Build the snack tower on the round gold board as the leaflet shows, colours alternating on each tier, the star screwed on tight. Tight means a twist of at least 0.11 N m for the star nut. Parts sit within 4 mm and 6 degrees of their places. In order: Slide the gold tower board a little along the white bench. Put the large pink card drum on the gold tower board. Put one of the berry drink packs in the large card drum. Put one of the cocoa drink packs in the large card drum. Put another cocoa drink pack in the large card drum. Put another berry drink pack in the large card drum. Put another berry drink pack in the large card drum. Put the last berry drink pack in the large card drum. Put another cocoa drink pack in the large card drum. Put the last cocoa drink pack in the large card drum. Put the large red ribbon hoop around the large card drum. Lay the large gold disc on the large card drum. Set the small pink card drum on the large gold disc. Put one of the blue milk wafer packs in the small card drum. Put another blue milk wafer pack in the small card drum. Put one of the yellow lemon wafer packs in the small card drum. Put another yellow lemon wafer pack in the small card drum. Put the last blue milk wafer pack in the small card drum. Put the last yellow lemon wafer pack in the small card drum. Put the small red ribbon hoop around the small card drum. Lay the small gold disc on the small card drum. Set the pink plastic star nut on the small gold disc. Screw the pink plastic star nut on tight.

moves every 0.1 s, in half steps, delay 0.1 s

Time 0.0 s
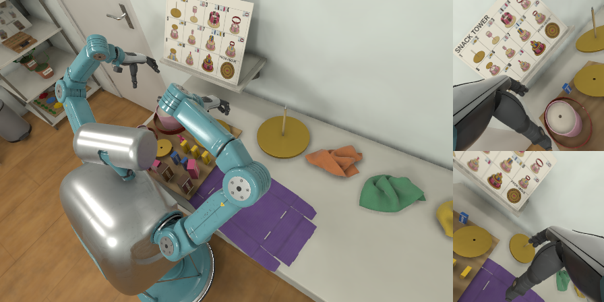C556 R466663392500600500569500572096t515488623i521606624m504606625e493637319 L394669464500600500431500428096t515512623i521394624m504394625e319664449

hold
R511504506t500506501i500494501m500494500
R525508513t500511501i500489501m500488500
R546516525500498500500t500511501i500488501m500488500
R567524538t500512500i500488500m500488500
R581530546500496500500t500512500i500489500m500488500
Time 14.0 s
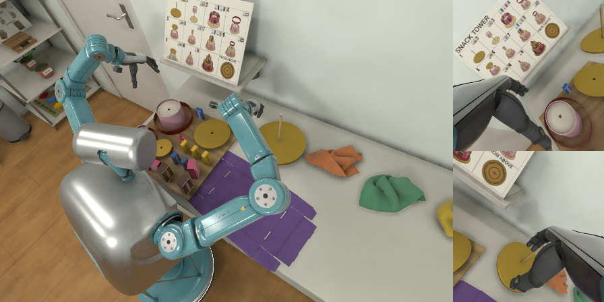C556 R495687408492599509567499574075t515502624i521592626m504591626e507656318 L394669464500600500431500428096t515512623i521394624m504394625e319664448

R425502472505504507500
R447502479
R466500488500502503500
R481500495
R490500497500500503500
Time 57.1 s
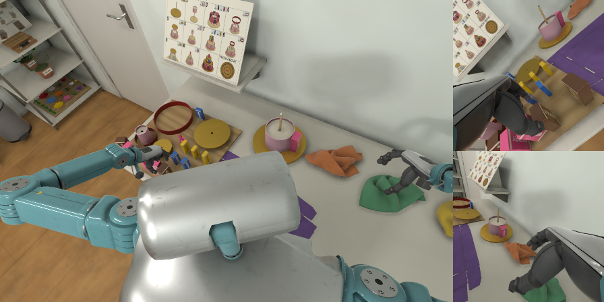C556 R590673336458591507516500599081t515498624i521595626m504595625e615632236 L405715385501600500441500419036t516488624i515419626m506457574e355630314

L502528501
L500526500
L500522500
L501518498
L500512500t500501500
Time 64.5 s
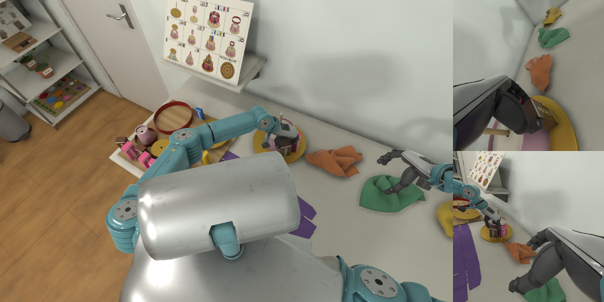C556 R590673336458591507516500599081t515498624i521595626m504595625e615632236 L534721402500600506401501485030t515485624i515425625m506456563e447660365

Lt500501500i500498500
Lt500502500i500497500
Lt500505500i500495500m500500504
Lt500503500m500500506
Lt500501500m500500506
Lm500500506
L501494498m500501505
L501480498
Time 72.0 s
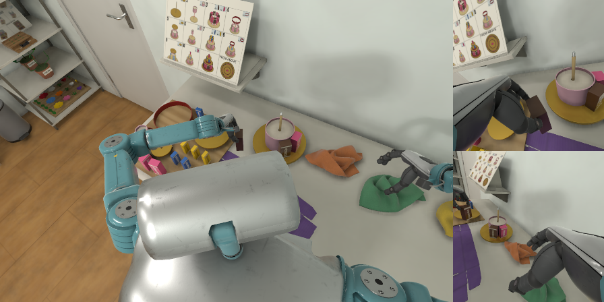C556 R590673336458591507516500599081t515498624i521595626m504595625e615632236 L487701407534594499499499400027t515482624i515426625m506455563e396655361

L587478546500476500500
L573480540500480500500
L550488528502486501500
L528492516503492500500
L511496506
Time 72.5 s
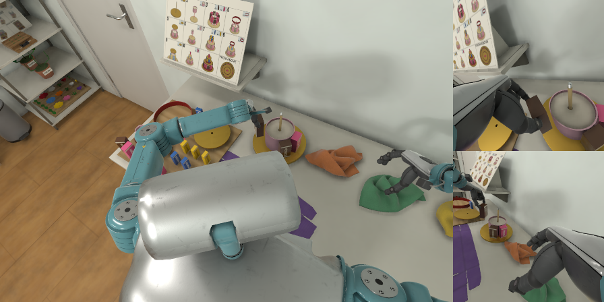C556 R590673336458591507516500599081t515498624i521595626m504595625e615632236 L506696418533594505517500401027t515482624i515426625m506455563e422654369

hold
L500500500
hold
hold
hold
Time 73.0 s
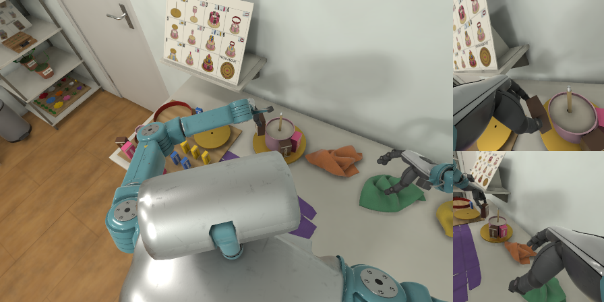C556 R590673336458591507516500599081t515498624i521595626m504595625e615632236 L506696418534594506518500402027t515482624i515426625m506455563e424654369

L499518502501500493500
L499538502500500487500
L499556502
L499566502e498526490
L501572498e503526490
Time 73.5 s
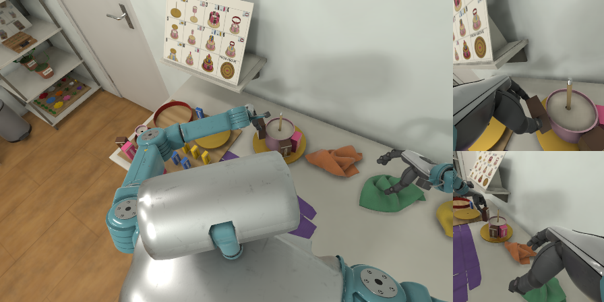C556 R590673336458591507516500599081t515498624i521595626m504595625e615632236 L506705419539592506518499402027t515482624i515426625m506455563e422659367

L500568500e506528489
L503560500e509526489
L504550501
L507530501
L507516501
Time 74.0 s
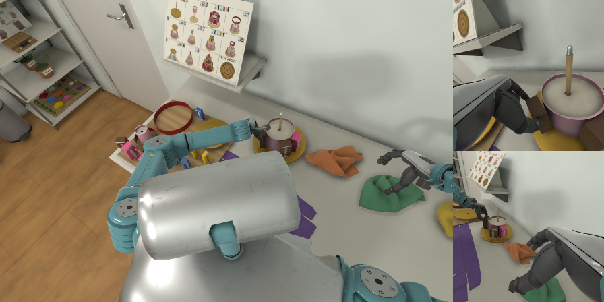C556 R590673336458591507516500599081t515498624i521595626m504595625e615632236 L507721419539592506518499402027t515482624i515426625m506455563e425666365

L509504502
L504502501499500502500
hold
L502502501
hold
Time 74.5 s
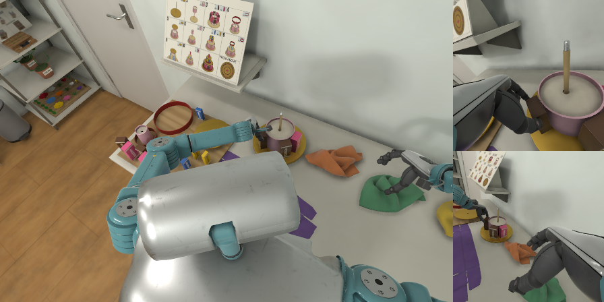C556 R590673336458591507516500599081t515498624i521595626m504595625e615632236 L508722419538592506518499402027t515482624i515426625m506455563e427666365

hold
Lt502485497i502515497
Lt501495499i501505499
Lt500501500i500499500
Lt500501500i500499500
Lt500501500i500498500
L500502500t500502500i500498500
Lt500504500i500494500m500500502
Li500495500m500501505
Lt500501500i500497500m500500506
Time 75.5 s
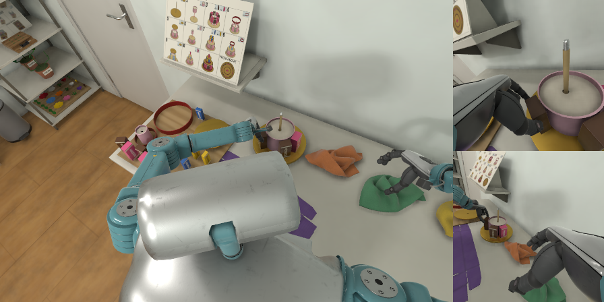C556 R590673336458591507516500599081t515498624i521595626m504595625e615632236 L509722419538592506517499402034t515487624i515420625m506455564e427667364

Lm500500506
L500498500m500500506
L498486499
L496474499
L486466499502502501500
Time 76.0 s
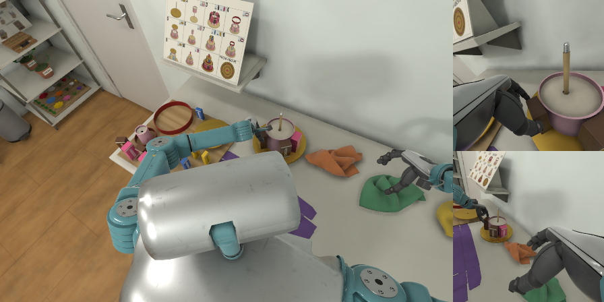C556 R590673336458591507516500599081t515498624i521595626m504595625e615632236 L508720419538592506517499402035t515487624i515419625m506456573e426666365

L468468497500506503500m500500501
L438478493501512506500
L410488490501516508500e410474496
L395494489500518510500
L392494489500520510500
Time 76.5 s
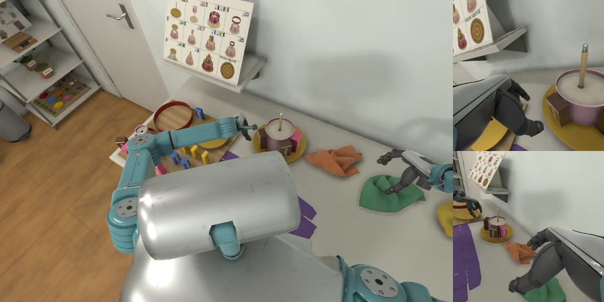C556 R590673336458590507516500599081t515498624i521595626m504595625e615632236 L493714417534594504508501400035t515487624i515419625m506456574e413662365

L392496486498520509500
L394494487498520509500
L392494489500520510500
L392494489500520510500e422460459
L392496489500520510500e426456454
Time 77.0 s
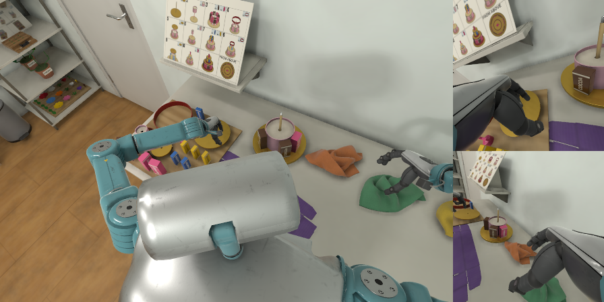C556 R590673336458590507516500599081t515498624i521595626m504595625e615632236 L464713413526597498490501401035t515487624i515419625m506456574e387654356

L392494489500520510500
L392496486500518510500
L394494487502518510500
L394494487504520508500
L394494487504520508500
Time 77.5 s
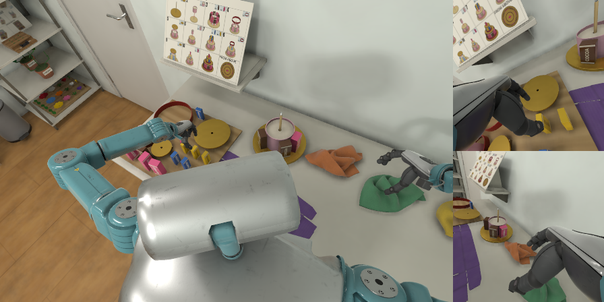C556 R590673336458590507516500599081t515498624i521595626m504595625e615632236 L435711410516599496472501404035t515487624i515419625m506456574e370644343

L391494488502520510500
L392496486502520510500
L394496487504520508500
L394494487505520509500
L394494487505520509500
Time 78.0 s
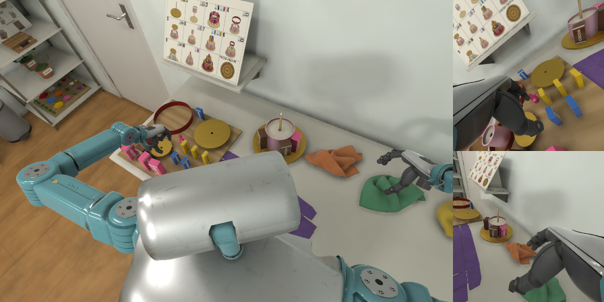C556 R590673336458590507516500599081t515498624i521595626m504595625e615632236 L406710406508600497456501410035t515487624i515419625m506456574e360636328

L395496486504520508500
L404504488504518508500
L420512491502516507500
L453526495501510506500
L483532499
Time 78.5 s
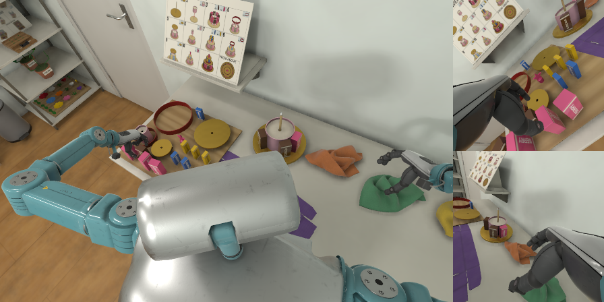C556 R590673336458591507516500599081t515498624i521595626m504595625e615632236 L381711403501600500442500418035t515487624i515419625m506456574e357633321

L498524499
hold
hold
hold
hold
L498512499500498500500t500504500i500496500
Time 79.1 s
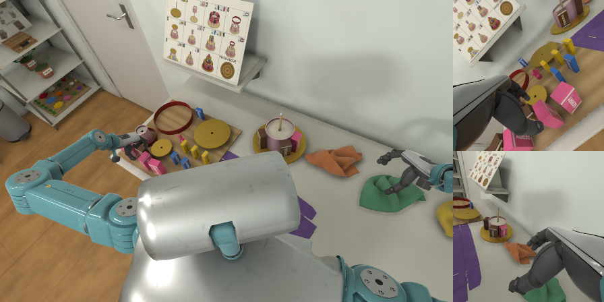C556 R590673336458591507516500599081t515498624i521595626m504595625e615632236 L380715403500600500442500419035t515487624i515419625m506456574e357634322

L498524499501498498500
L500528500
L500526500
L500524500
L500518500
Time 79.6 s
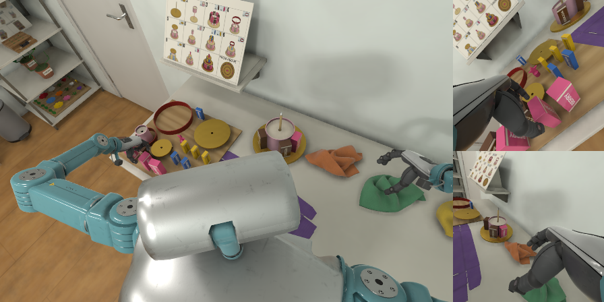C556 R590673336458591507516500599081t515498624i521595626m504595625e615632236 L380721403501600500442500418041t515491624i515415625m506456574e358635324

L500510500
hold
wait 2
Lt500494500i500505500
hold
Li500505500
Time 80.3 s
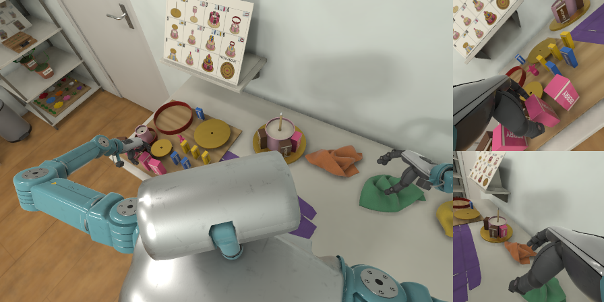C556 R590673336458591507516500599081t515498624i521595626m504595625e615632236 L380723403501600500442501418039t515490624i515416625m506456574e358636325

Lt500496500i500505500
Li500505500
Lt501497500i501505500
Lt501497500i501500500
Lt501500500i500501500
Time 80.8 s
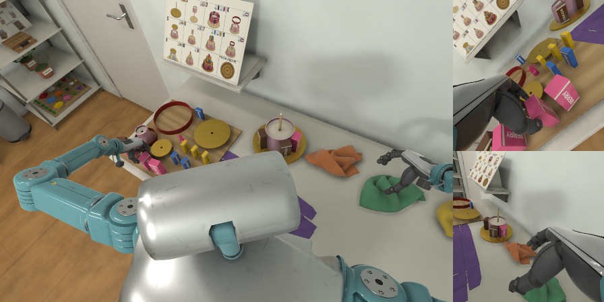C556 R590673336458591507516500599081t515498624i521595626m504595625e615632236 L380723403501600500442501418029t515484624i515423625m506456574e358636325

Lt500493499i500508499m500500499
Lt500486498i501517497m500500497
Lt501481497i502520496
Lm500500497
L500486500t502480496i503520496m500500497
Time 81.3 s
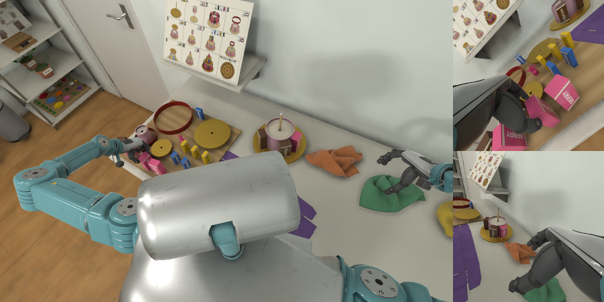C556 R590673336458591507516500599081t515498624i521595626m504595625e615632236 L380723403501600500442500418027t515482624i515425625m506456572e358636325

L500462500m500500497
L502432501m500500497
L502406501e484482466
L517398504m500500497
L541404510
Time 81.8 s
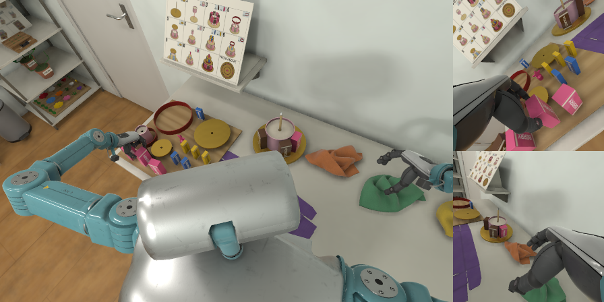C556 R590673336458591507516500599081t515498624i521595626m504595625e615632236 L380710403500600500442500418026t515482624i516426626m506456568e356633320

L567430516m500500497
L590462523
L606486526
L610496527m500499498
L610500527
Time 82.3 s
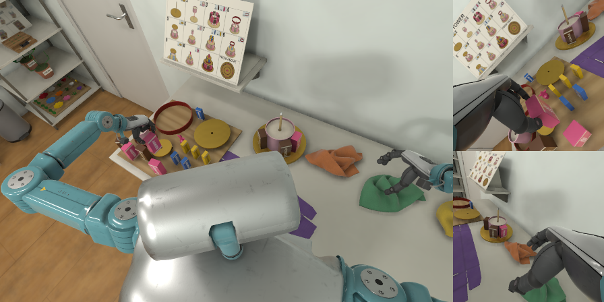C556 R590673336458591507516500599081t515498624i521595626m504595625e615632236 L399695407500600500442500418026t515482624i516426626m506456564e358633323

L610500527
L610500527
L610500527
L610500527e552520566
L608500527e559516567
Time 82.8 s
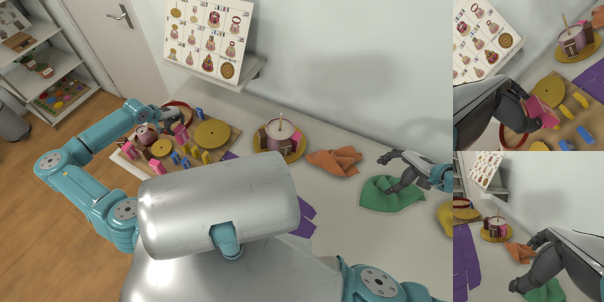C556 R590673336458591507516500599081t515498624i521595626m504595625e615632236 L428695415500600500442500418027t515482624i516426626m506455562e367640340

L608500527e567516566
L609502525e573516563
L609500525e578512559
L609502525
L610500527
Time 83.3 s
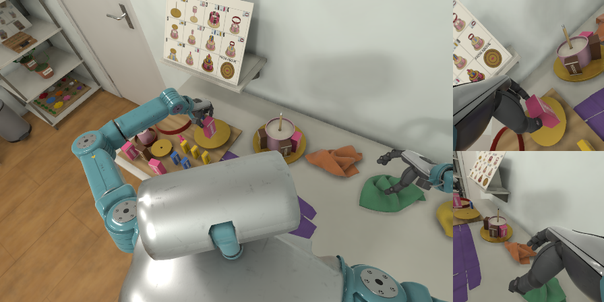C556 R590673336458591507516500599081t515498624i521595626m504595625e615632236 L457695422500600500443500418027t515482624i516426626m506455562e385644358

L609500525
L608500527
L608500527
L609500525
L608500527e614494516
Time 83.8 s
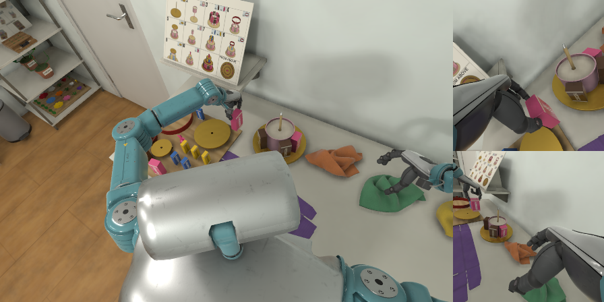C556 R590673336458591507516500599081t515498624i521595626m504595625e615632236 L486696429500600500443500418027t515482624i516426626m506455562e412647369

L595500524e607492508
L577498520e591492500
L552500512
L529500509t503480496i501520495
L512500505
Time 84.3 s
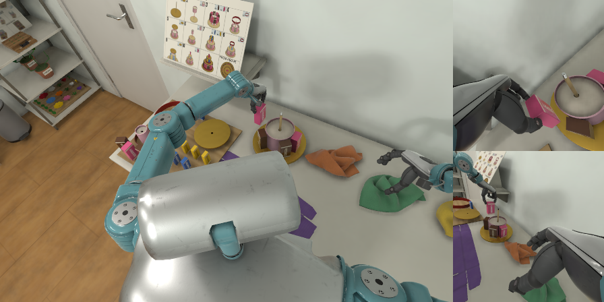C556 R590673336458591507516500599081t515498624i521595626m504595625e615632236 L509696435500600500442500418027t515482624i516426626m506455562e437645371

hold
hold
hold
hold
hold
L502516501497504497500
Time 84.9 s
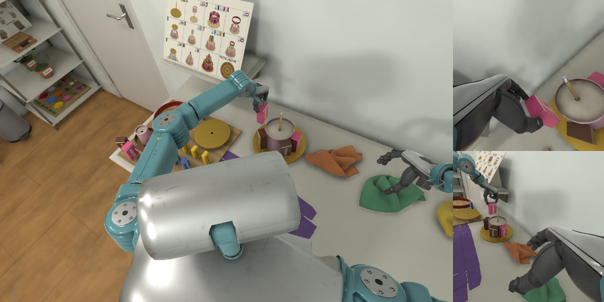C556 R590673336458591507516500599081t515498624i521595626m504595625e615632236 L511696435501600500443501418027t516482624i514426625m506455562e439645370

L502536504494506495500
L502556504494504495500t500479496
L502566501
L501570498
L500568500
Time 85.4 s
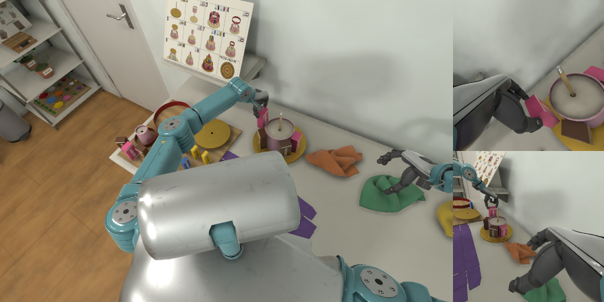C556 R590673336458591507516500599081t515498624i521595626m504595625e615632236 L511707436503600496440499420027t516482624i514426625m506455562e443651369

L501560498
L503548497
L507528495
L507512495502500501500
L508504496
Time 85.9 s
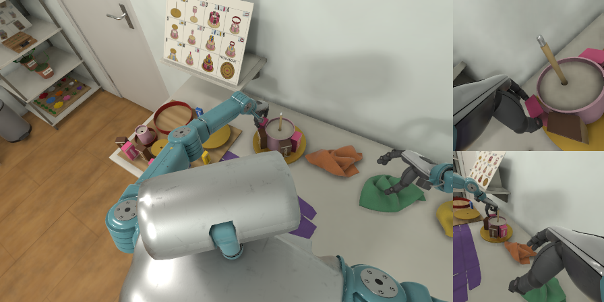C556 R590673336458591507516500599081t515498624i521595626m504595625e615632236 L512721435503600497440499420027t515482624i514426625m506455562e448657366

L504504498500500503500
hold
L500500500502500501500
hold
hold
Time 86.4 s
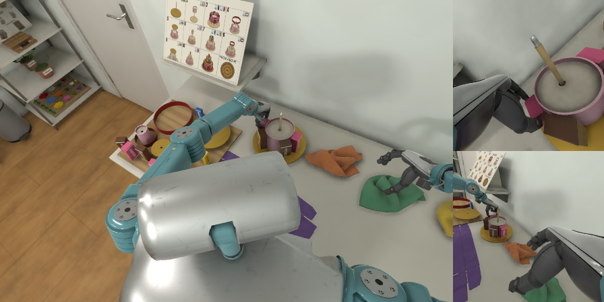C556 R590673336458591507516500599081t515498624i521595626m504595625e615632236 L513722435502600498440499420027t515482624i514426625m506455562e449657365

L500502500t500484497i502515497
Lt500495499i501505499
Lt500501500i500499500
Lt500501500i500499500
Lt500502500i500499500
Lt500502500i500498500
Lt500505500i500495500m500501502
Lt500504500m500501506
Lt500502500
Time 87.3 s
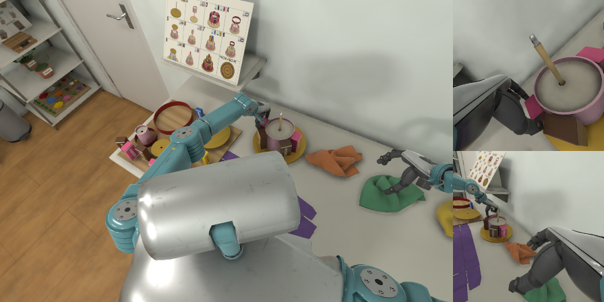C556 R590673336458591507516500599081t515498624i521595626m504595625e615632236 L513722435502600498440499420034t515487624i514421625m506456564e449658365

Li501499500m500500506
L500496500m500500506
L499486502m500500505
L496474502
L484468500
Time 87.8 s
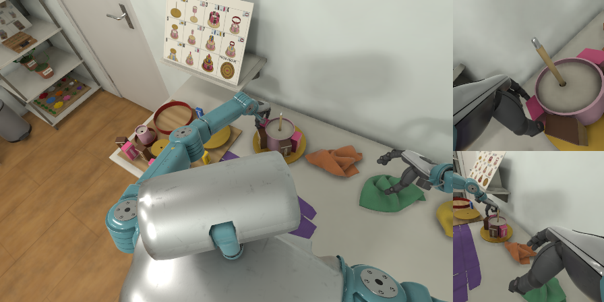C556 R590673336458591507516500599081t515498624i521595626m504595625e615632236 L513720435502600498440499420036t515488624i515419625m506456573e448657365

L467468496500500503500m500500501
L435478493502500504500e412486518
L408490489503500505500
L392496486503500505500
L391496485503500505500
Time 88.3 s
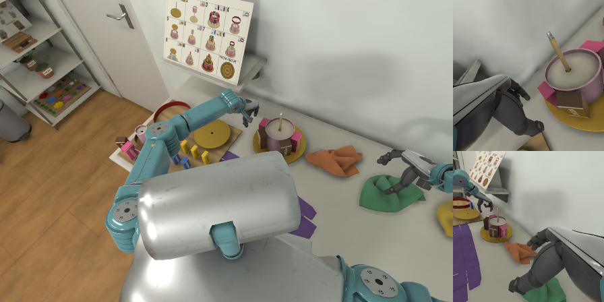C556 R590673336458590507516500599081t515498624i521595626m504595625e615632236 L497714433498600501440499420036t515488624i515419625m506456574e430654369

L392496486503500505500
L391498488503500505500
L391498488502498507500e411486476
L392496486504498508500e416480472
L394496487505500507500e419480466
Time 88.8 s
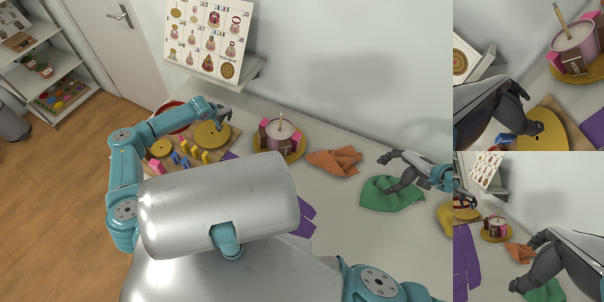C556 R590673336458590507516500599081t515498624i521595626m504595625e615632236 L468713430493600504441499419036t515488624i515419625m506456574e402653365

L394498487503500505500
L391496488503500505500
L391496488503500505500
L392496486504498508500
L394496487504498508500
